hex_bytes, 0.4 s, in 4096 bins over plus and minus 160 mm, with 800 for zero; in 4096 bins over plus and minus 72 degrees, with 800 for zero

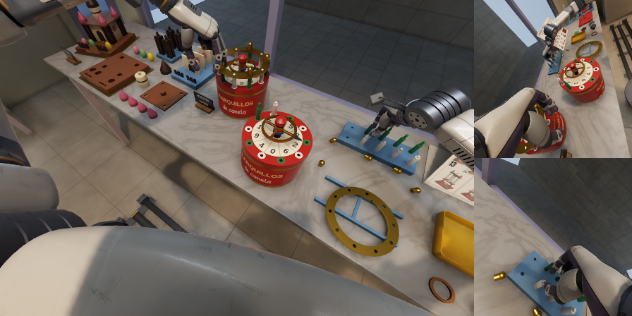R 448 455 408, 3 100 7, 43 -7 90, 10, tips 15 29 124, 15 64 125, 7 44 74, -10 40 66, -21 40 59. L -81 275 466, -1 100 0, -100 -1 0, 33, tips 15 -22 125, 24 -71 126, 6 -71 125, -10 -40 66, -21 -39 60. Camera 550, 0 84 55, 100 0 0

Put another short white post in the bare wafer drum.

7FA7EC936800800800E6A800800800800800800800800800800800800800800800800800800800800800A6F800800800800800800800800800800800800800800800
